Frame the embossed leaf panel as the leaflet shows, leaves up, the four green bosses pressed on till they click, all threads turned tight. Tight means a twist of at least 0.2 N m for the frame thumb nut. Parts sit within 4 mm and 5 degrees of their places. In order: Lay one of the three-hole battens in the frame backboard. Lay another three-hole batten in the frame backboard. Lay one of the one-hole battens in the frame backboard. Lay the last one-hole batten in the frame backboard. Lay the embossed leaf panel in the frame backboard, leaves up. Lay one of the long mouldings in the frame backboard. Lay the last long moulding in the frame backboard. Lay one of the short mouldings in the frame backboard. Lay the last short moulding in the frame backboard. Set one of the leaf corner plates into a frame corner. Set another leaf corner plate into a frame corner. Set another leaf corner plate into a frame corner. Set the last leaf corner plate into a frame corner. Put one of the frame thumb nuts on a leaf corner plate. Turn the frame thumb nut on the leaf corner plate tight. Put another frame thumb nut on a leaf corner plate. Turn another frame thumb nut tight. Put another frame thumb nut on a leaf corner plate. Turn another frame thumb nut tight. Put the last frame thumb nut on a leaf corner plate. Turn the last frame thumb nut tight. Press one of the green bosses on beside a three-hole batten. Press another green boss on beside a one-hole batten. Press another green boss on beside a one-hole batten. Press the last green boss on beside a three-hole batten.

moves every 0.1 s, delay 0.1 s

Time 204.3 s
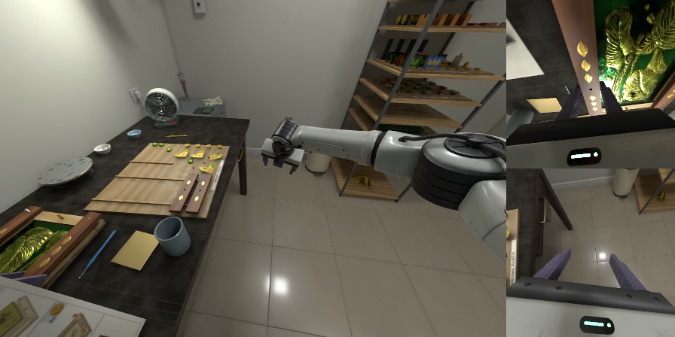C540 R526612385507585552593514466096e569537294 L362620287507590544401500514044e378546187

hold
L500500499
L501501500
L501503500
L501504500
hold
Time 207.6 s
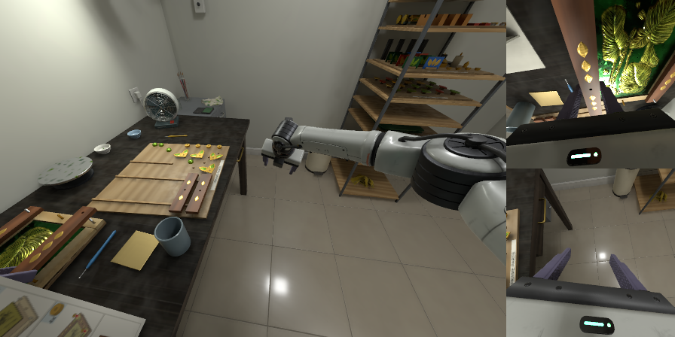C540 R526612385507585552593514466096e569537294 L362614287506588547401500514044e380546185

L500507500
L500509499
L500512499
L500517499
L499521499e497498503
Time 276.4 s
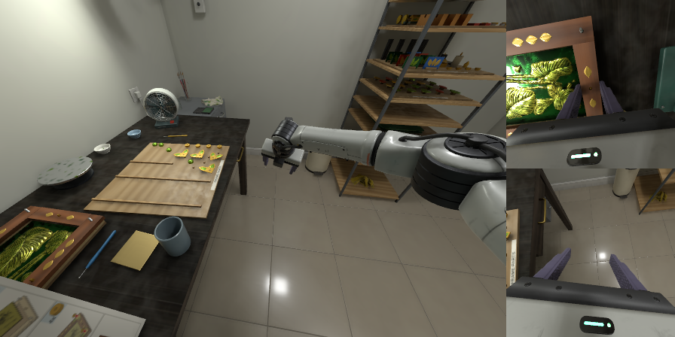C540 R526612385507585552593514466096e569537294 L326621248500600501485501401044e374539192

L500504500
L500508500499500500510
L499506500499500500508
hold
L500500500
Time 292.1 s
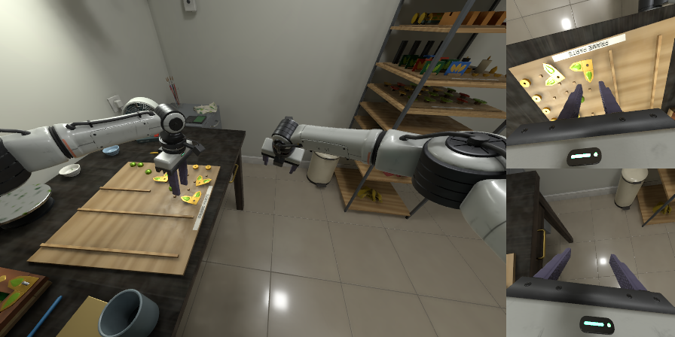C540 R526611385507585552593514466096e569536294 L434612355483598500480496402041e397539299

L500519499
L500524499
L500525500
L500521500
L500514500
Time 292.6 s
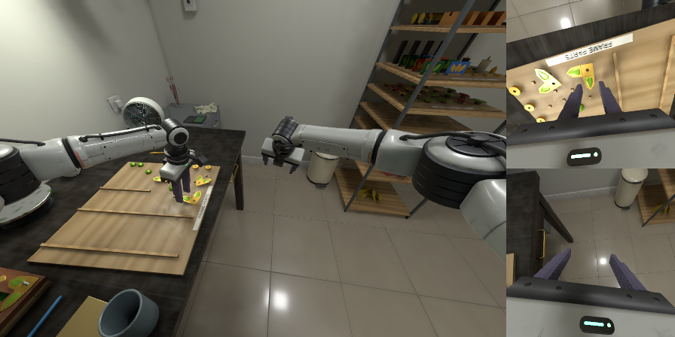C540 R526611385507585552593514466096e569536294 L434623355482598499480496402041e397544299

L500507500
hold
hold
L500500500501499500460
hold
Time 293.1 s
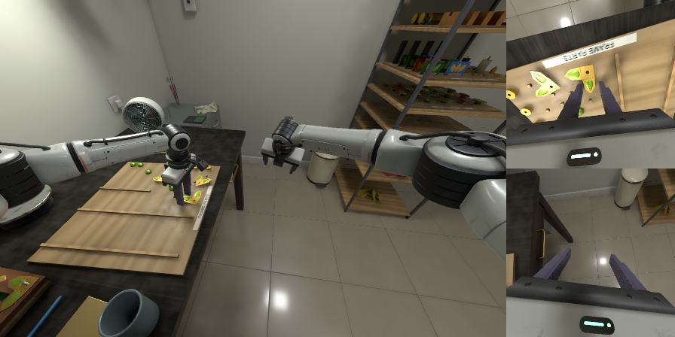C540 R526611385507585552593514466096e569536294 L434626355483598500480496402041e398545299

L500500500500500500500
hold
hold
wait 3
L500491500
L500481500
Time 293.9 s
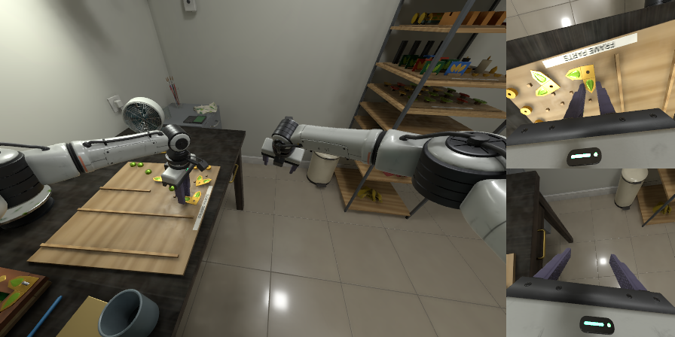C540 R526611385507585552593514466096e569536294 L434626355483598500481497402026e397545299

L496471496500501500500
L488466489500502500500e484483490
L474475477499505499500e469484477
L461488466499509499500
L454497460499511499500
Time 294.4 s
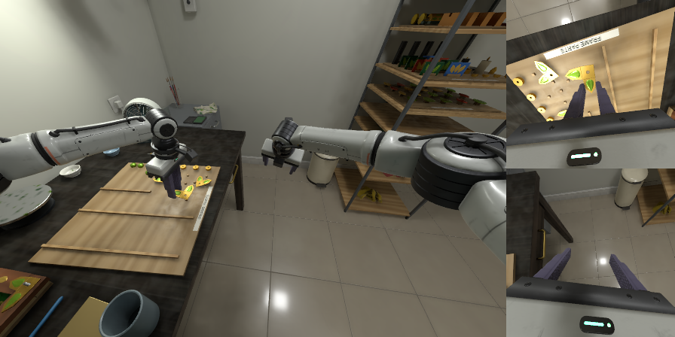C540 R526612385507585552593514466096e569537294 L428613350483599501476497403026e389539293

L453499459499512498500
L454501458498513498500
L454501458499514499500
L454501458499515499500
L454500459498515499500
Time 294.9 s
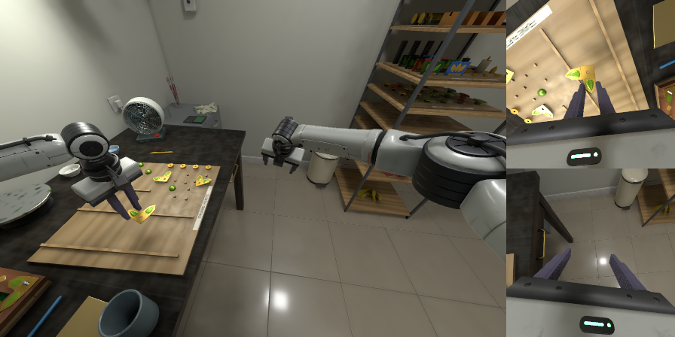C540 R526611385507585552593514466096e569536294 L400611324487599505451498413026e365538256

L454500459498515499500
L454501459499516498500
L454501459499517498500
L454500459498517499500
L454500459498517500500
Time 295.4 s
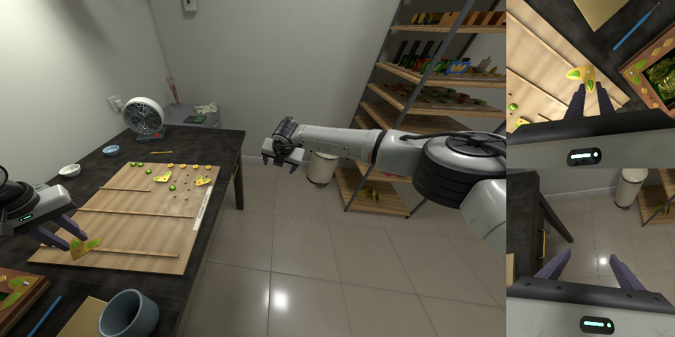C540 R526611385507585552593514466096e569536294 L374612302492599507426499432026e362535222

L455500459498517499500e510500455
L454500459498517499500
L454501459498518499500
L454500458498518500500
L454499458498517500500e510499479
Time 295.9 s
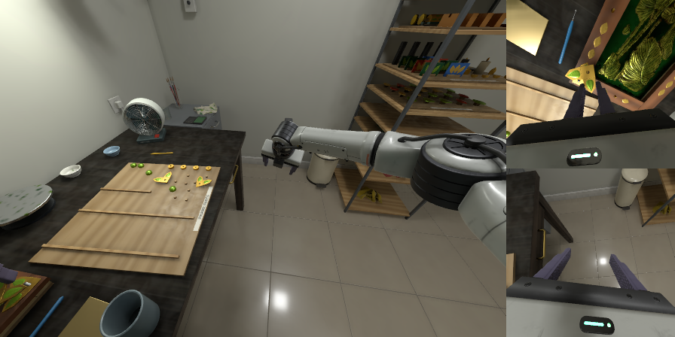C540 R526612385507585552593514466096e569537294 L351613281497600506410499457026e368536204

L454500458498516500500e508502484
L454500459498516500500e506502489
L454500459498515500500e502501496
L454500458498515500500e499502501
L453500458498514501500
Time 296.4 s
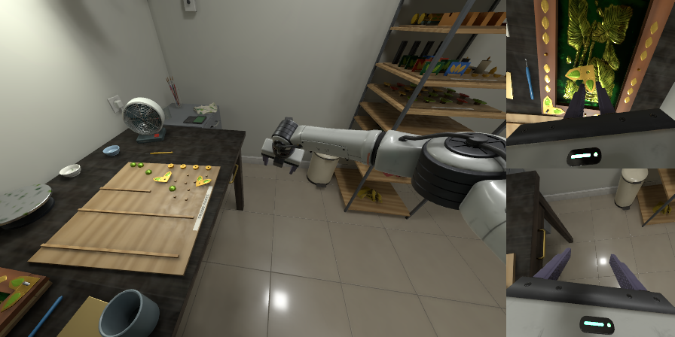C540 R526612385507585552593514466096e569537294 L323612255500600504401500489026e371536196

L454501459498513501500
L455500461498512501500
L456500463498510501500
L463500469498507501500
L473500477498505501500
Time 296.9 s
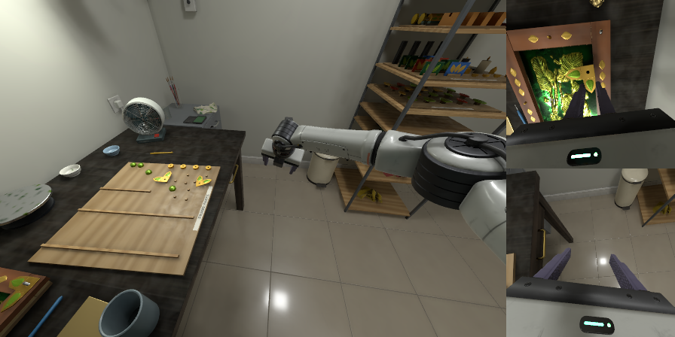C540 R526612385507585552593514466096e569537294 L298613233501600502401501511026e367538206

L485500488
L494500497
hold
L500500501500500501500
hold
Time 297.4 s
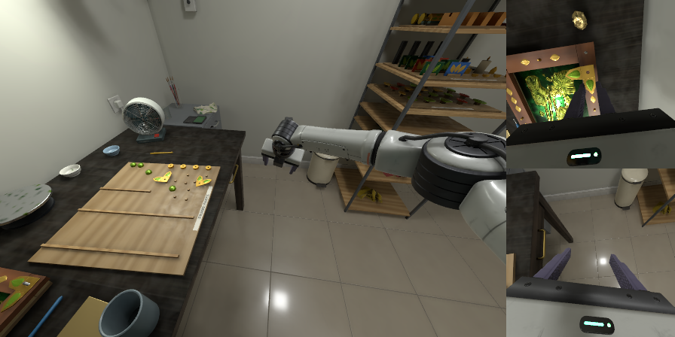C540 R526612385507585552593514466096e569537294 L293613228500600500401500514026e365539209

hold
hold
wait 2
L500499501
hold
hold
